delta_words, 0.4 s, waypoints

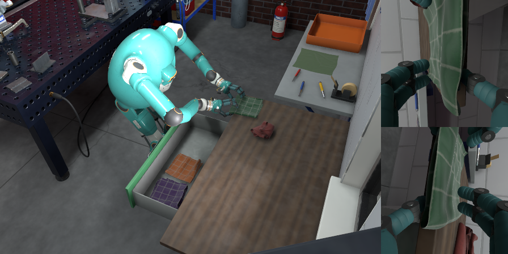R 204 1290 1455, 95 30 11, 30 -95 3, 37, tips 0 -29 145, 12 25 146, -12 25 146. L 249 1288 1551, 73 30 -61, -24 95 18, 36, tips 0 26 144, 12 -27 146, -12 -27 146. Base. Camera 2078, -3 70 71, 100 4 0

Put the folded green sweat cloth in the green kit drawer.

R left 2 up 6 tipaway 0 close 31t500524493i500484497m500485496 L left 1 up 4 away 1 close 7t500497501i500504500m500504500 B500500500
